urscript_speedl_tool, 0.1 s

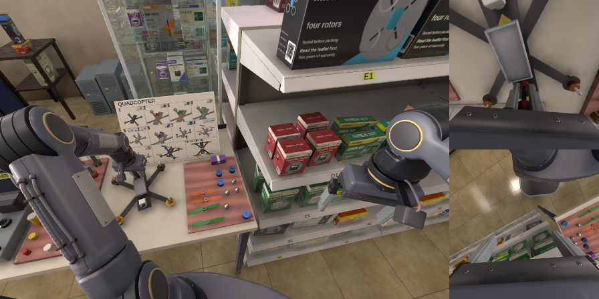R 276 395 199, 0 100 0, -97 0 23, 110. L -361 660 494, -1 99 17, -100 0 -6, 17. Base. Camera 700, 0 72 70, 100 0 0

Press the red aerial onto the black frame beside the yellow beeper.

speedl(in_tool([0.000, 0.000, 0.000, 0.00, 0.00, 0.00]), a=5) # right
rq_move(0) # right
speedl(in_tool([0.001, 0.000, 0.011, 0.00, 0.00, 0.00]), a=5) # left
rq_move(255) # left
set_base([0.000, 0.000, 0.00])
